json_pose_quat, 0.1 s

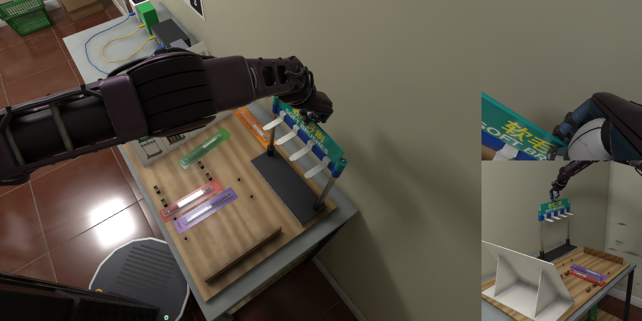R 478 -614 354, -5 0 -100, 60 -80 -3, 1, tips 12 31 105, 19 43 105, 5 46 105, -8 36 47, -18 35 43. Base. Camera 14 -584 893, 49 17 -86, 27 -96 -4
{"arm": {"position": [0.478, -0.614, 0.354], "rotation": [0.006, -0.949, -0.314, 0.023], "gripper": 0.001, "thumb": [0.012, 0.031, 0.105], "index": [0.019, 0.043, 0.105], "middle": [0.005, 0.046, 0.105], "ring": [-0.008, 0.036, 0.047], "little": [-0.018, 0.035, 0.043]}, "base": [0.000, 0.000, 0.000]}

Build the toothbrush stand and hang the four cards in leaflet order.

{"arm": {"position": [0.478, -0.614, 0.359], "gripper": 0.007, "thumb": [0.013, 0.028, 0.105], "index": [0.019, 0.047, 0.105], "middle": [0.007, 0.050, 0.105]}}
